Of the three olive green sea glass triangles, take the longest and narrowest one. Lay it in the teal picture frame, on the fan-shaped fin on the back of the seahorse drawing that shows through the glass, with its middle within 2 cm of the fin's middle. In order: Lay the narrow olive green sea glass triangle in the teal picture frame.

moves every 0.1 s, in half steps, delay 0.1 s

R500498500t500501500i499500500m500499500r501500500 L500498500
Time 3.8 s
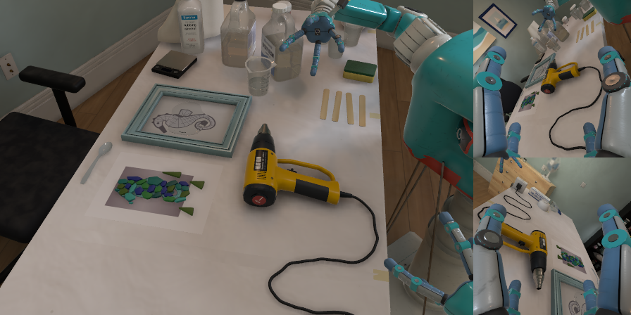C544 R541636484469510405407516532126t500427623i572500623m500572623r428500623e623655551 L569639338473514595596503527126t500573623i573500623m500427623r427500623e642672300

R493498495498502498500t500509500i491500500m500491500r509500500e494510499
R482498486492506497500t500512500i488500500m500488500r512500500e483528494
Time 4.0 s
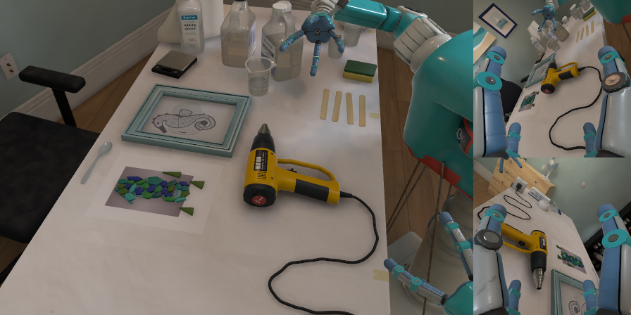C544 R540636484469510405407516532126t500428623i572500623m500572623r428500623e623655551 L569639338473514595596503527126t500573623i573500623m500427623r427500623e642672300

R467500472485510492500t500511500i489500500m500489500r511500500e471530495
R451502457481516488500t500508499i490500499m500490499r510500499
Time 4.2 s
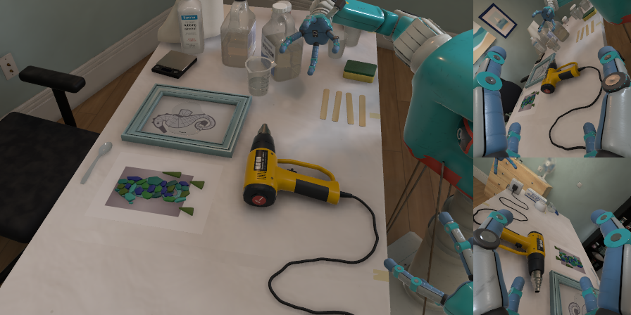C544 R537636482466506406408519534112t500437624i563500624m500562624r437500624e621657550 L569639338473514595596503527126t500573623i573500623m500427623r427500623e642672300

R438504447476518485500t500506500i489500500m500489500r511500500
R431506443474520483500t500505500i489500500m500489500r511500500
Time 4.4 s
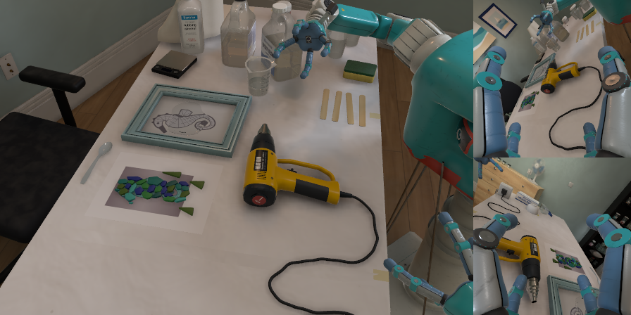C544 R531637477461501408411527538102t500442623i557500623m500557623r443500623e617660550 L569639338473514595596503527126t500573623i573500623m500427623r427500623e642673300

R427510442476522481500t500505500i488500500m500488500r512500500
R427512440475522479500t500507500i489500500m500489500r511500500
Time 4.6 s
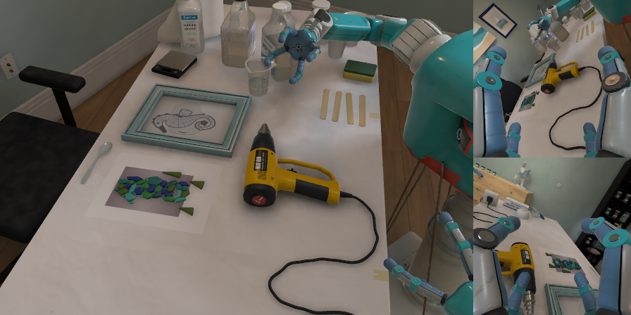C544 R523638470454495411416536541092t500445623i550500623m500550623r450500623e610660551 L569639338473514595596503527126t500573623i573500623m500427623r427500623e642673300

R425514438477522476500t500508500i489500500m500489500r511500500
R423518438481522474500t500509500i488500500m500488500r512500500
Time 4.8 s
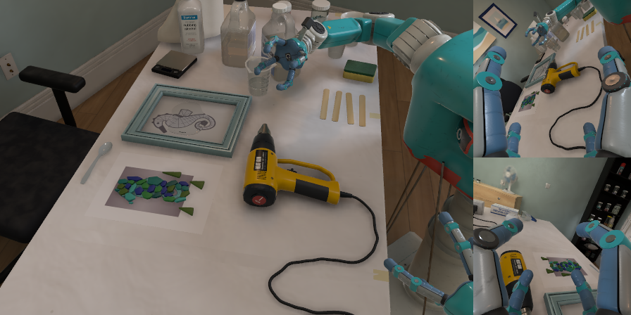C544 R514639464446491416423547544081t500449623i544500623m500544623r456500623e601658552 L569639338473514595596503527126t500573623i573500623m500427623r427500623e642672300

R425522438483520472500t500508500i488500500m500488500r512500500
R425526438485520472500t500509500i488500500m500488500r512500500e381436479
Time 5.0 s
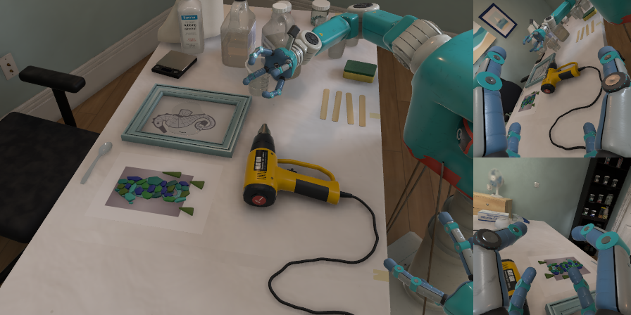C544 R506642457439491421432557546070t500455623i537500624m500537624r463500624e590652553 L569639338473514595596503527126t500573623i573500623m500427623r427500623e642673300

R429528441491520469500t500512500i489500500m500489500r511500500e383432465
R434532447496520466500t500512500i494500500m500494500r506500500
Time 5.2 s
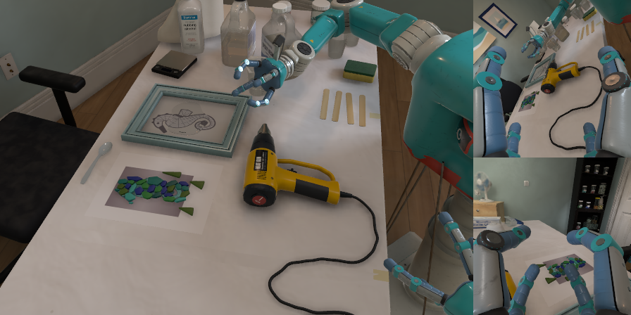C544 R499644452435492425439564546061t500458623i532500624m500532624r468500624e577646551 L569639338473514595596503527126t500573623i573500623m500427623r427500623e642672300

R443532454498520468500t500512500i496500500m500496500r504500500
R452528463501518472500t500504499i492500498m500492498r508500498
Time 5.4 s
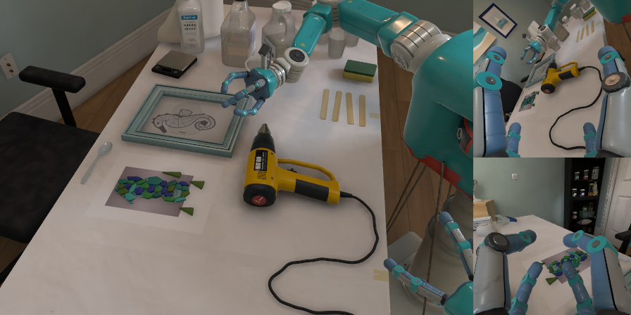C544 R490649445428501431454574549045t500468623i526500624m500527624r474500624e565638546 L569639338473514595596503527126t500573623i573500623m500427623r427500623e642672300

R459524472503518473500t500514495i477500490m500477490r523500490
R463522476505518473500t500504499i495500498m500495498r505500498 L502496502
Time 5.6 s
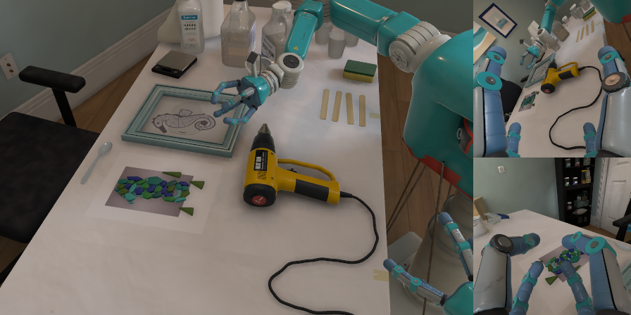C544 R485652441424508436465578552038t500472623i523500623m500523623r477500623e556631541 L569639338473514595596503527126t500573623i573500623m500427623r427500623e642672300

R466524480507518471500t500512496i488500494m500488494r512500494
R470524479509518471500t500497503i512500505m500512505r488500505
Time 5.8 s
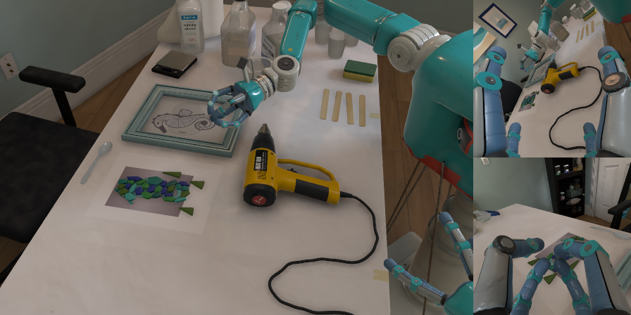C544 R480655439421517441476580555022t500478621i513500619m500513619r487500619e550627536 L569639338473514595596503527126t500573623i573500623m500427623r427500623e642672300

R475524479511520471500i511500504m500511504r489500504
R479524478513520470500t500494503
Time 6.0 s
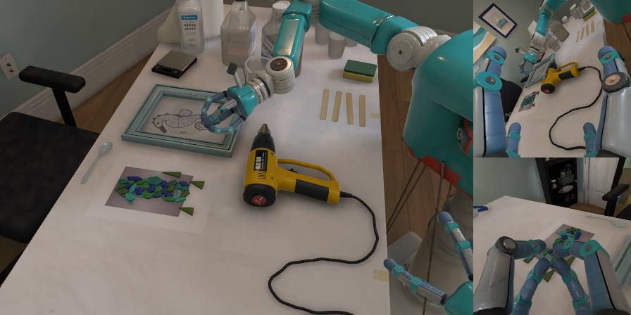C544 R477658437419528448489580559023t500479622i516500620m500516620r484500620e546628533 L569639338473514595596503527126t500573623i573500623m500427623r427500623e642672300

R482522480513520470500
R484520484513522470500
